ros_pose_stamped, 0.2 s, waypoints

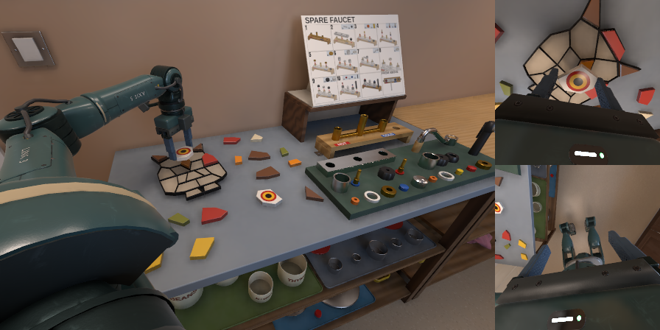R 349 -46 352, 0 0 -100, 0 -100 0, 110. L 375 633 78, 1 -2 -100, 93 37 0, 70. Base. Head 45 34. Camera 92 63 436, 58 58 -57, 71 -71 0
right_pose: {position: {x: 0.3494, y: -0.0460, z: 0.3518}, orientation: {x: -1.000, y: 0.000, z: 0.000, w: 0.000}}
right_gripper: {position: 0.1100}
left_pose: {position: {x: 0.3754, y: 0.6328, z: 0.0785}, orientation: {x: 0.562, y: 0.827, z: -0.004, w: 0.008}}
left_gripper: {position: 0.0703}
base: {forward: 0.0000, left: 0.0000, turn_left: 0.000}
head: {pan: 0.785, tilt: 0.601}

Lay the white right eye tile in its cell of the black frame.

right_pose: {position: {x: 0.3494, y: -0.0461, z: 0.3518}, orientation: {x: -1.000, y: 0.000, z: 0.000, w: 0.000}}
left_pose: {position: {x: 0.4093, y: 0.6539, z: 0.0685}, orientation: {x: 0.706, y: 0.708, z: -0.002, w: 0.008}}
left_gripper: {position: 0.0654}
base: {forward: -0.0002, left: 0.0001, turn_left: 0.000}
